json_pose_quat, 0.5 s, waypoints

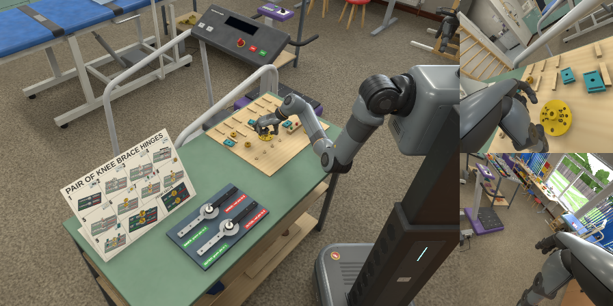R 473 -155 475, 0 -1 -100, 94 -34 0, 96, tips 17 -13 122, 29 106 123, 6 107 125, -18 107 121. L 431 502 43, 0 1 -100, -10 -100 -1, 26, tips 17 -17 107, 27 -75 109, 6 -44 75, -13 -40 66. Base. Camera -824 679 1142, 72 -1 -70, -1 -100 0
{"right": {"position": [0.473, -0.155, 0.475], "rotation": [0.002, 0.820, 0.572, -0.004], "gripper": 0.096, "thumb": [0.017, -0.013, 0.122], "index": [0.029, 0.106, 0.123], "middle": [0.006, 0.107, 0.125], "ring": [-0.018, 0.107, 0.121]}, "left": {"position": [0.431, 0.502, 0.043], "rotation": [0.004, -0.999, 0.050, -0.002], "gripper": 0.026, "thumb": [0.017, -0.017, 0.107], "index": [0.027, -0.075, 0.109], "middle": [0.006, -0.044, 0.075], "ring": [-0.013, -0.040, 0.066]}, "base": [0.000, 0.000, 0.000]}

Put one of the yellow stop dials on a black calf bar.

{"right": {"position": [0.472, -0.154, 0.476]}, "left": {"position": [0.450, 0.495, 0.034], "rotation": [0.004, -0.999, 0.041, -0.001]}}
